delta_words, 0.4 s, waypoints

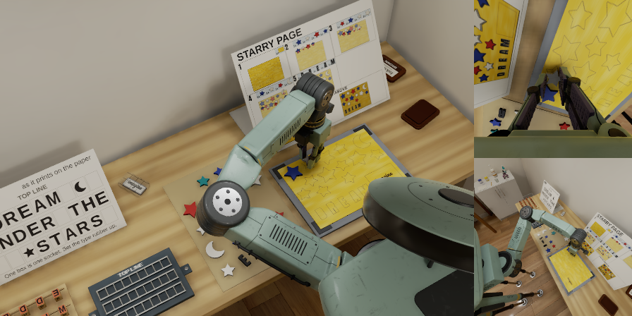R 128 1252 930, 0 100 0, 78 0 -63, 22. Base. Camera 2147, -4 80 60, 100 5 0

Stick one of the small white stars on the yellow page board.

R down 11 away 1 cw 1 close 4 B500500500
